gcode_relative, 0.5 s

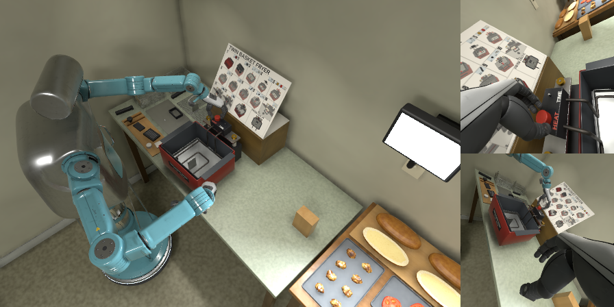R 401 -420 1133, 0 1 -100, 64 76 0, 58, tips 15 10 124, 21 84 125, 4 83 125. L 650 60 1047, 0 0 -100, -90 44 -1, 33, tips 15 -23 124, 21 -71 125, 4 -71 125. Base. Camera 235 -969 2139, 27 56 -78, 90 -44 -1

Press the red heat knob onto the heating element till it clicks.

T1 G91 G1 X0.0 Y0.0 Z0.0 A0.0 B0.0 C0.0 S58.6
T2 G91 G1 X-16.6 Y8.4 Z-5.8 A0.2 B0.2 C0.0 S33.3
